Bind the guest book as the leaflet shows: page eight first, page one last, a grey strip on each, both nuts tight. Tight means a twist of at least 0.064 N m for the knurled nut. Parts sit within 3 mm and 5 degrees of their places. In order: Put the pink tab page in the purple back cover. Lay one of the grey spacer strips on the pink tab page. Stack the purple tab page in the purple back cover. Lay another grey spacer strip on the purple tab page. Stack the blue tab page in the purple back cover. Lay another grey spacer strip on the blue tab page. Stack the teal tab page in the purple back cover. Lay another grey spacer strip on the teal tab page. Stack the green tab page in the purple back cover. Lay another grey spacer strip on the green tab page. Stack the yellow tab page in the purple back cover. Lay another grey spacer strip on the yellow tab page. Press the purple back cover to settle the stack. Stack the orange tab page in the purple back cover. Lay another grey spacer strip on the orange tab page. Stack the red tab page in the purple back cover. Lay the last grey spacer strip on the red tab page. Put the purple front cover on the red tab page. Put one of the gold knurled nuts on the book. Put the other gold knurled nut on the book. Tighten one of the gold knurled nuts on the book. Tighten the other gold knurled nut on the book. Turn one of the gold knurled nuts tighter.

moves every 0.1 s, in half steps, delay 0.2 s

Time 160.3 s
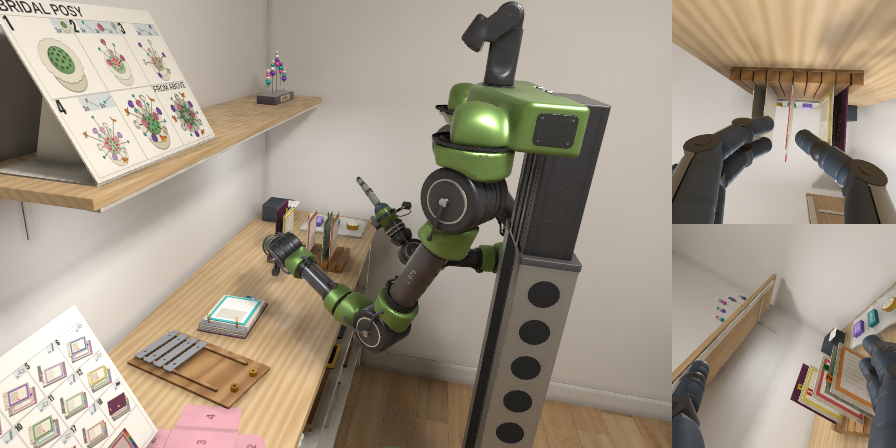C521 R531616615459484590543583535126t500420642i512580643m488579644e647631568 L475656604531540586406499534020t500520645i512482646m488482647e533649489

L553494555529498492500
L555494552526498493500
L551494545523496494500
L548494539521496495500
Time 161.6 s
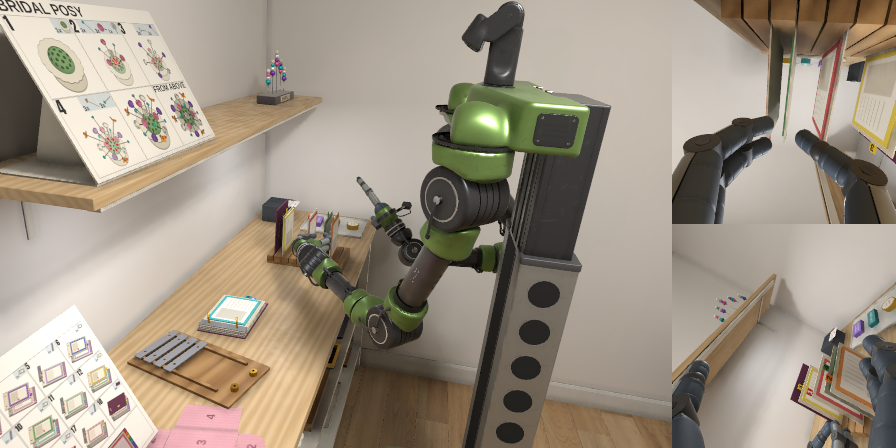C521 R531616615459484590543584535126t500420642i512580643m488579644e647631568 L494654623530509595405498531021t500520645i512482646m488482647e540649492

L518484554t500495500i500504500m500505500
L516486553t500497499i500503499m500503499
L514490545t500491496i500508497m500508497
L510494534t500497499i500503499m500503499
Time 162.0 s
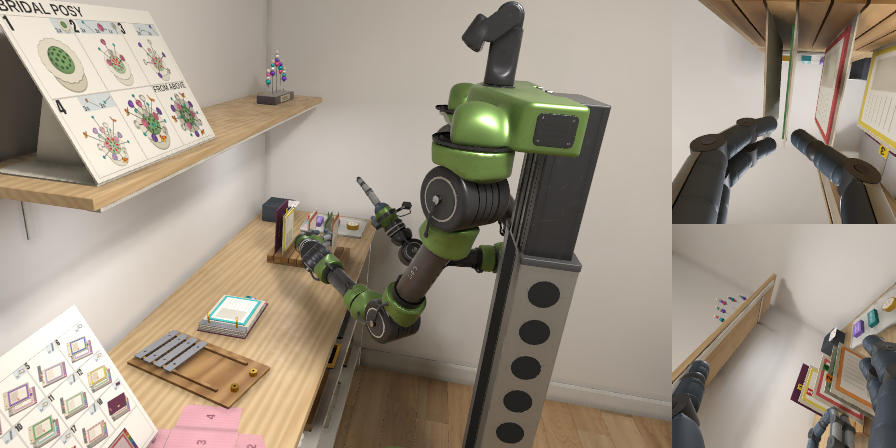C521 R531616615459484590543584535126t500420642i512580643m488579644e647631568 L496652629530509595405497531012t500515645i512485647m488486647e540648495

L509496527t500494498i500505498m500505498
L506498523t500493497i500505498m500505498
L505498516t500504502i500497501m500497501
Lt500507503i500496502m500495502
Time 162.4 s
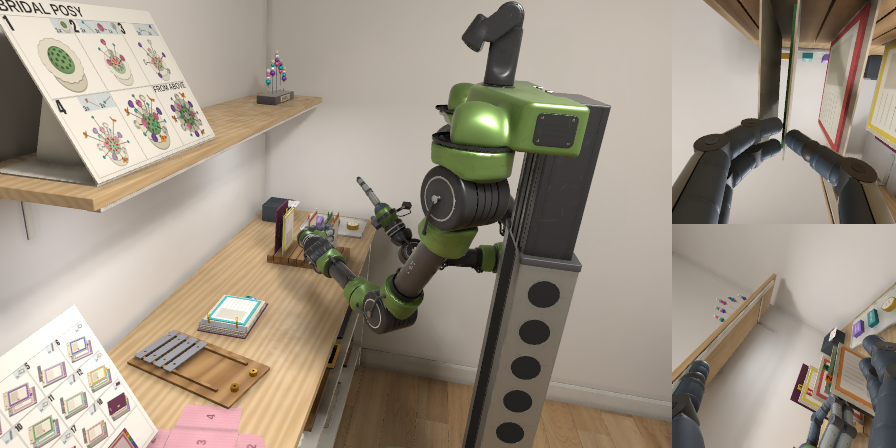C521 R531616615459484590543583535126t500420642i512580643m488579644e647631568 L497651635530509595405497531001t500509643i512491645m488492645e538645501

L504500502500502500500t500508504i500495503m500494503
Lt500503501i500498501
L503500499m500495502
Lm500495501
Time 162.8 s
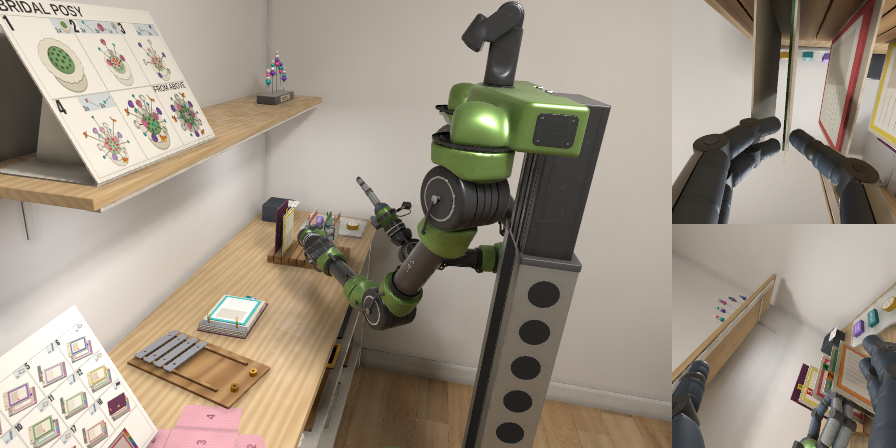C521 R531616615459484590543583535126t500420642i512580643m488579644e647631568 L497651637531509595405497531009t500515646i512488646m488489646e538645502

Lt500499500
Lm500496501
hold
hold
